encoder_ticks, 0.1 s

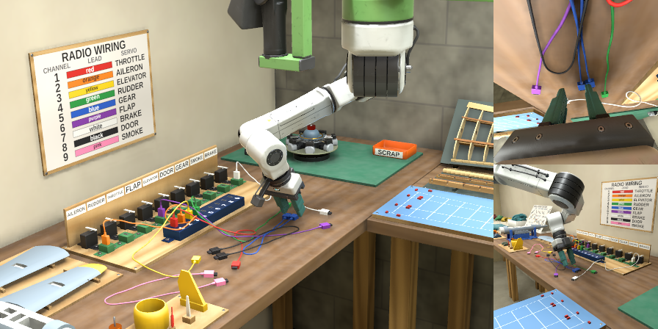R joints 63 78 -118 120 -132 101 -30, 639 -137 41, 5 -53 -85, 100 9 0, 36. Torso joints 507. Base. Camera -406 1360 756, 59 -74 -31, -79 -61 -3
2767,2932,700,3417,544,3194,1707,36,507,0,0,2048

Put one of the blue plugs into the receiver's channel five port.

2729,2936,661,3392,540,3186,1751,36,507,0,0,2048
